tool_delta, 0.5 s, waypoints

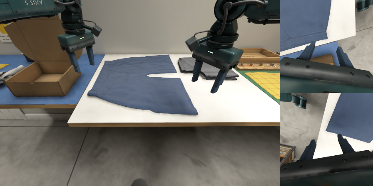R 209 227 344, 0 100 0, -50 0 87, 64. L -219 223 467, -1 100 -1, -49 -1 -87, 63. Base. Head 0 38. Camera 1187, 0 61 79, 100 0 0

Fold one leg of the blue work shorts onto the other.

R495511568501500543489 L493496570500500457492 B500500500 E500501
